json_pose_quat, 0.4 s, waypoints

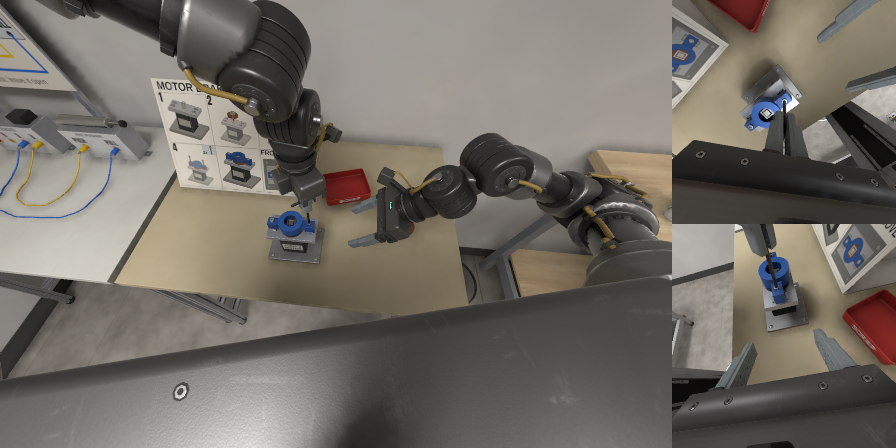R 386 -97 992, 18 71 -68, 97 -25 0, 80. L 416 11 1054, -1 0 -100, -92 -40 0, 5. Base. Head -8 59. Camera 117 -10 1465, 51 -7 -86, -15 -99 0
{"right": {"position": [0.386, -0.097, 0.992], "rotation": [0.246, -0.724, -0.561, -0.317], "gripper": 0.080}, "left": {"position": [0.416, 0.011, 1.054], "rotation": [0.000, 0.835, -0.550, -0.003], "gripper": 0.005}, "base": [0.000, 0.000, 0.000], "head": [-0.146, 1.030]}

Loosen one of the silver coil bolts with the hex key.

{"right": {"position": [0.387, -0.096, 0.992]}, "left": {"position": [0.416, 0.010, 1.053], "rotation": [0.001, 0.994, -0.105, 0.001], "gripper": 0.000}}
